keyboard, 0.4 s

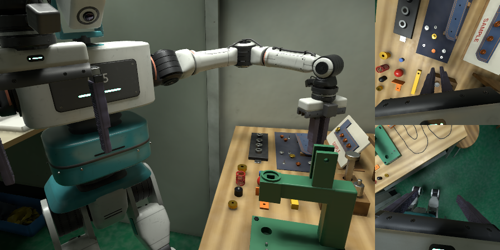R -205 180 341, 0 100 0, -81 0 -58, 128. L 387 386 715, 0 100 0, 98 0 19, 16. Base. Camera 485, -2 37 93, 100 5 0

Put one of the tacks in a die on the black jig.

L> d14 f49 w24 e2
